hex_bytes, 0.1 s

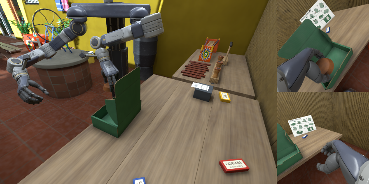R -482 383 562, 76 65 -1, 7 -9 -99, 42, tips 15 19 124, 21 75 125, 4 75 125, -12 76 122, -28 78 109. L -155 369 639, 0 100 0, -60 0 80, 61, tips 15 -8 124, 23 -83 126, 6 -85 126, -11 -43 56, -22 -42 51. Base. Camera 1334, 1 53 85, 100 -1 0

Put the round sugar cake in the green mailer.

80080080080080080091480080080080080080080080080080080080080080080079E86F8B8800800800846800800800800800800800800800800800800800800800800800800
